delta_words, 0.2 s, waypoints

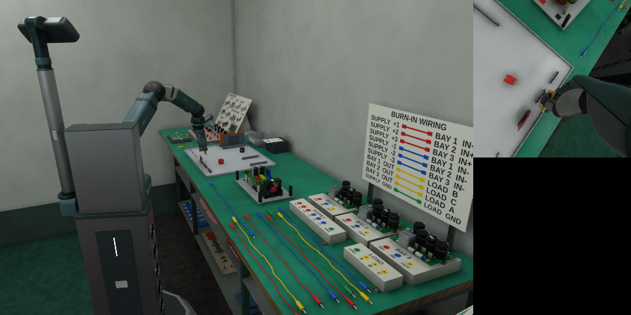R -219 614 1920, -18 80 58, 24 60 -76, 0, tips 41 59 112, 21 44 119, 6 35 74. Base. Camera 1527, -1 33 94, 100 3 0

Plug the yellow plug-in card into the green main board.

R right 19 up 42 near 22 tipaway 0t490501502i500499500m500500500
